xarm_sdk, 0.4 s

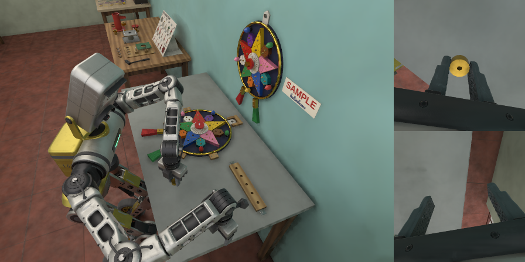R 506 -300 99, 0 0 -100, 62 -78 0, 80. L 335 -82 79, 0 0 -100, 85 -53 1, 27. Base. Camera 433 -613 900, 0 71 -70, 100 0 0
right.set_servo_cartesian([506.2, -300.0, 99.1, 180.0, -0.1, 38.6])
right.set_gripper_position(621)
left.set_servo_cartesian([334.6, -82.3, 78.6, 179.7, 0.1, 58.2])
left.set_gripper_position(208)
base.move(0.0, 0.0, 0.0)

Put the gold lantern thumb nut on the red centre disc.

right.set_servo_cartesian([506.3, -299.8, 99.0, 179.9, 0.0, 38.6])
left.set_servo_cartesian([369.7, 40.8, 84.4, 180.3, -0.3, 78.8])
left.set_gripper_position(147)
